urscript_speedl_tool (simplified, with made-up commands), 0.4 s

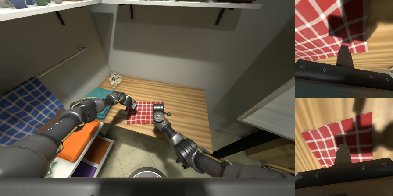R 97 755 461, 11 94 33, -9 34 -94, 0. L -125 754 554, 17 90 41, -83 -10 55, 0. Base. Head 0 49. Camera 807, 0 75 66, 100 0 0

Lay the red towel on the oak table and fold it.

right: speedl(in_tool([-0.001, 0.012, 0.042, 0.09, 0.06, 0.34]), a=5)
right: rq_move(255)
left: speedl(in_tool([-0.003, 0.035, 0.055, -0.05, -0.08, 0.03]), a=5)
left: rq_move(255)
set_base([0.000, 0.000, 0.000])
set_head([0.00, 0.00])
